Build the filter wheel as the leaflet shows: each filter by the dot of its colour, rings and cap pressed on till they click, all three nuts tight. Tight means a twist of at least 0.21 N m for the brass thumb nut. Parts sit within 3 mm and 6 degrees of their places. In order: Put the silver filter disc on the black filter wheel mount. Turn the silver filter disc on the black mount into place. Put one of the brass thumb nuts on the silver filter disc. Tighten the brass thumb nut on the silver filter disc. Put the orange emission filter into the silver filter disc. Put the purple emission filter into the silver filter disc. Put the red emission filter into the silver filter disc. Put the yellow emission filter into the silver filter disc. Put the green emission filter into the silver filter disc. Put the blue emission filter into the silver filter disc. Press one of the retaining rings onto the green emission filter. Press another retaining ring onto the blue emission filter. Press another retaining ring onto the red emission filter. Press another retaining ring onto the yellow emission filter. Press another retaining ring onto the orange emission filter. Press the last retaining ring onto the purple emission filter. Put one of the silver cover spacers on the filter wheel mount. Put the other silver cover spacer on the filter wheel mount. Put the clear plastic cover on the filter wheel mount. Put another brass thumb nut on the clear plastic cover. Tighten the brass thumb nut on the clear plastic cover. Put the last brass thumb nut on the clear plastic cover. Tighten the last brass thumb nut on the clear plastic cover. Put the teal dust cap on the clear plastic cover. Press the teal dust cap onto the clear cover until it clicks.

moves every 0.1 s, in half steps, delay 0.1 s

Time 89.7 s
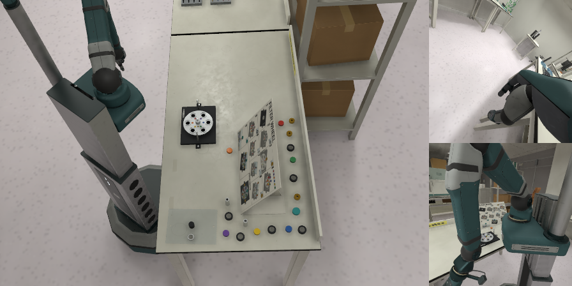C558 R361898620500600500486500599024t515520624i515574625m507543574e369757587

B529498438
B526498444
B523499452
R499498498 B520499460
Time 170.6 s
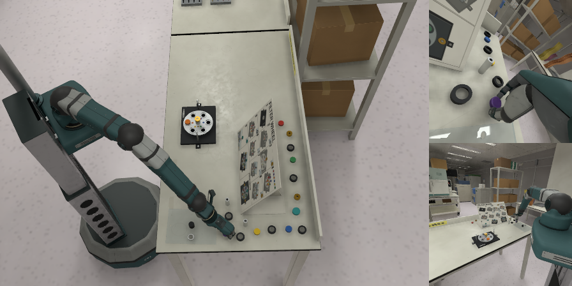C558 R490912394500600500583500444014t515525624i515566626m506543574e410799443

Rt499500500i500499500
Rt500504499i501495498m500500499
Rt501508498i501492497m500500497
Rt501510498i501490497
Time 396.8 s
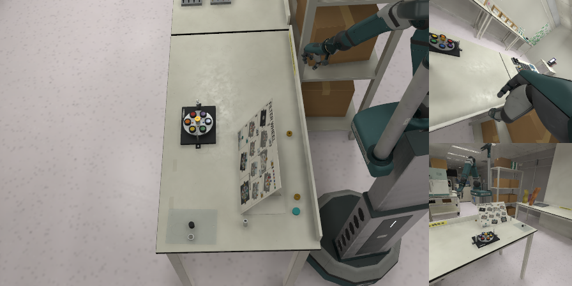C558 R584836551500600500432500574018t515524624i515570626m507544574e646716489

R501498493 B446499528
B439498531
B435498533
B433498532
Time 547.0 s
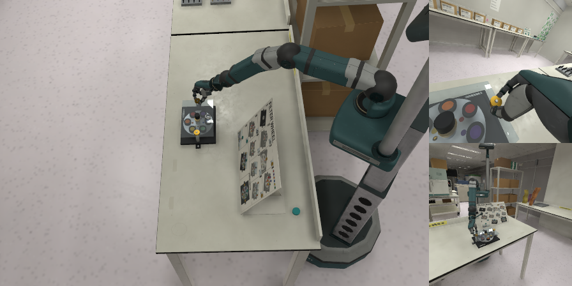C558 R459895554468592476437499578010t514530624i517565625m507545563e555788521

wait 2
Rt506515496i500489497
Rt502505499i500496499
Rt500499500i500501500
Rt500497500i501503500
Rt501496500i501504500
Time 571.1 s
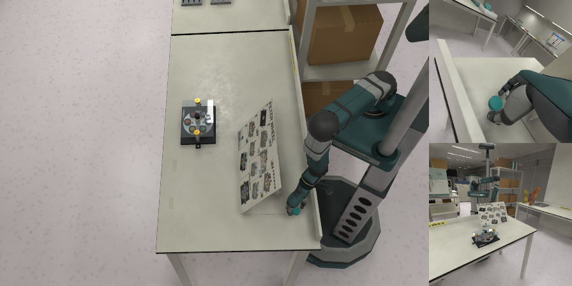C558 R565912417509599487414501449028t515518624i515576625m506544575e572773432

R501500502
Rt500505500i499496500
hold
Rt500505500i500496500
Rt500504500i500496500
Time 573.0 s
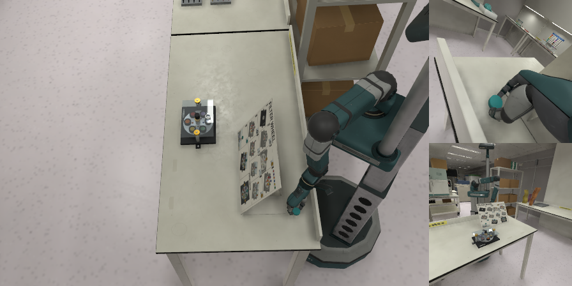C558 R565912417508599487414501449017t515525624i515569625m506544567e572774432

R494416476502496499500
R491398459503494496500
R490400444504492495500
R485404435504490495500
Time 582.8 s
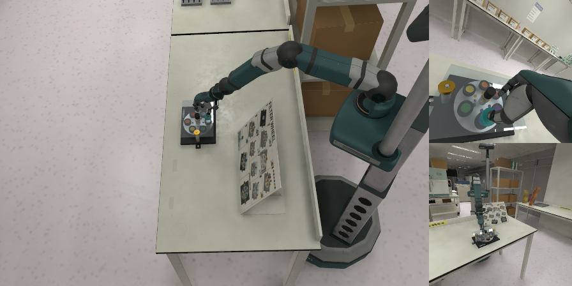C558 R465892534493599486413501549025t515519625i515574625m506544574e553777513

R500476500
R500462500
R501470502t500499500
R500488500
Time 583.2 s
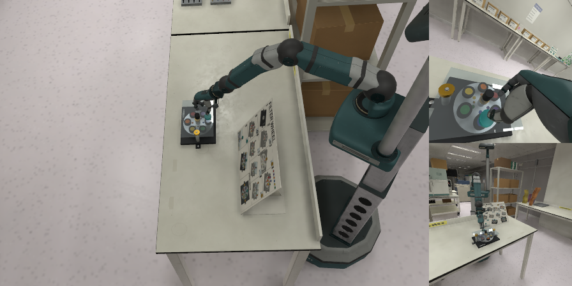C558 R465887534492599486413500549024t516520625i515574625m506544574e555772512

hold
hold
hold
hold
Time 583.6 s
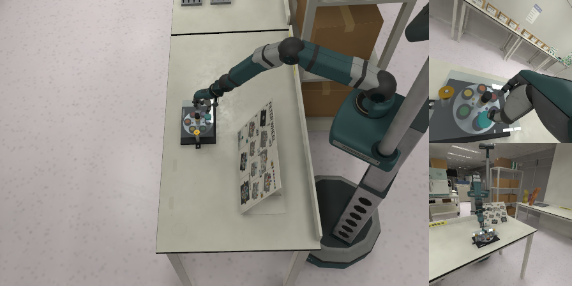C558 R464887534492599486413500549025t515519625i515574625m506544574e555772512

hold
hold
hold
R524472494504496498500t500498500i500502501
R546446489505492497500t500495500i500505501
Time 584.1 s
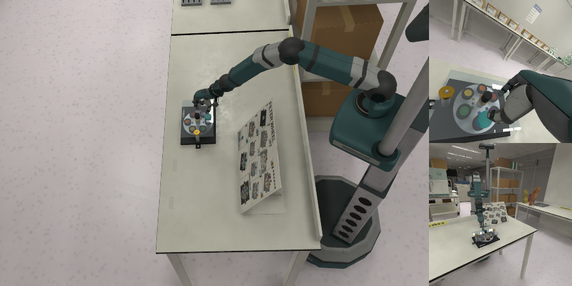C558 R466885534493599487412500548025t515519625i515574625m506544574e555769512

R566438483509488495500i500504500
R577446479511484494500t500495500i500504500
R581452477511484494500t500496500i500504500
R581452477511484494500t500496500i500505500
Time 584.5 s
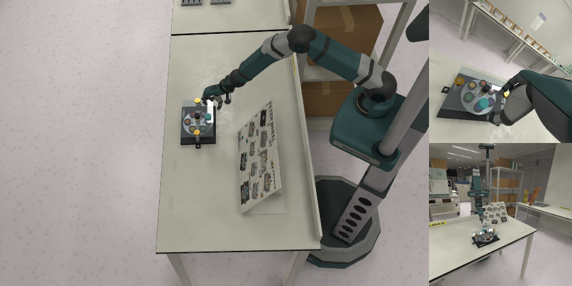C558 R479874530496600493408499540032t515514625i515579626m506544574e561756510

R581452477511482494500t500496500i500505500
R576456477511484494500
R549472485506490494500
R519490494
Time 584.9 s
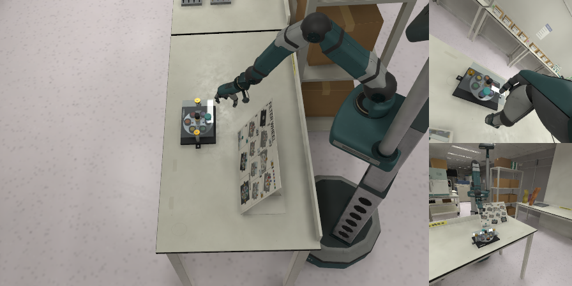C558 R496864526499600500404499529039t515510625i515584626m506544574e572739506

hold
hold
R500500500500500500500
hold
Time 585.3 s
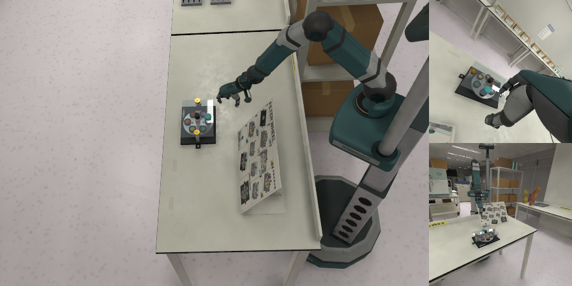C558 R496865526500600500404500529039t515510625i515584626m506544574e572739506

hold
hold
hold
hold
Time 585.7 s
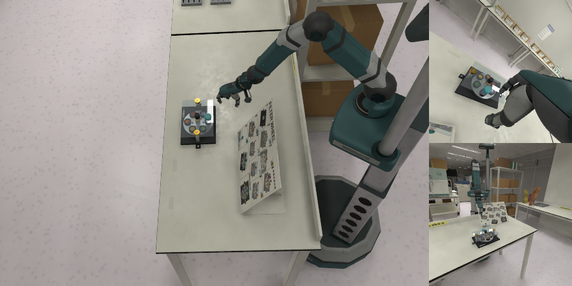C558 R496865526500600500404500529039t515510625i515584626m506544574e572739506

hold
hold
hold
hold
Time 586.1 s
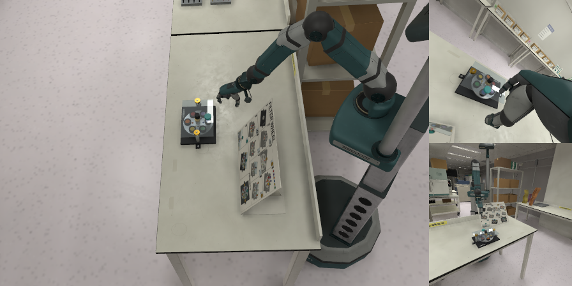C558 R496865526500600500404500529039t515510625i515584626m506544574e572739506

hold
hold
hold
hold
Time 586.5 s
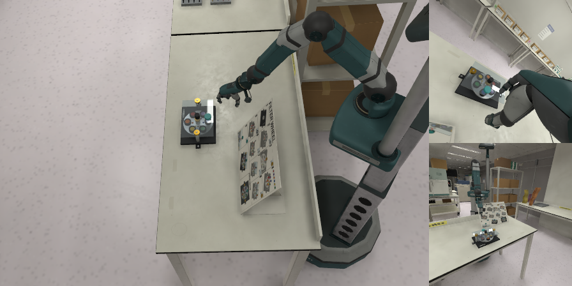C558 R496864526500600500404500529039t515510625i515584626m506544574e572739506

done
